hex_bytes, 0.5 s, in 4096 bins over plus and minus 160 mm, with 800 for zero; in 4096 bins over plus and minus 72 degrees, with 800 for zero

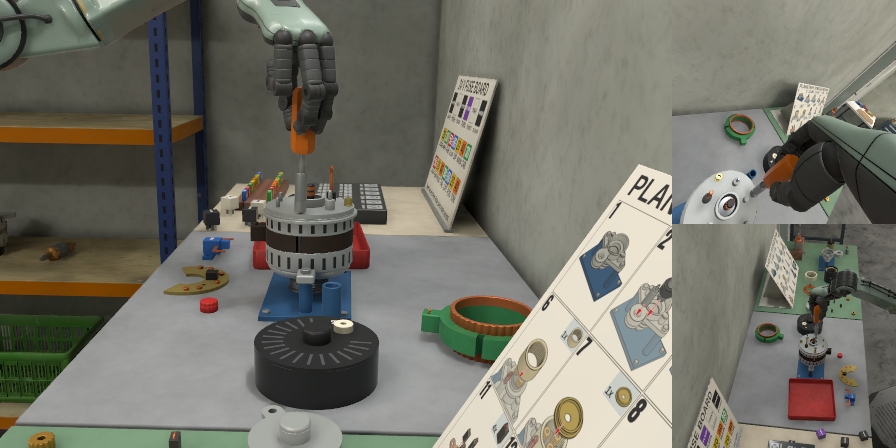R -43 67 800, 1 100 0, 50 0 -86, 24, tips 19 35 149, 31 78 150, 8 78 150, -13 48 79. Base. Camera 323, 0 25 97, 100 -2 0

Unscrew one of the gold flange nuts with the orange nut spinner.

7F87FD804800802591F708198CE7C07F77977DD8007BE7D88008037C9800800800
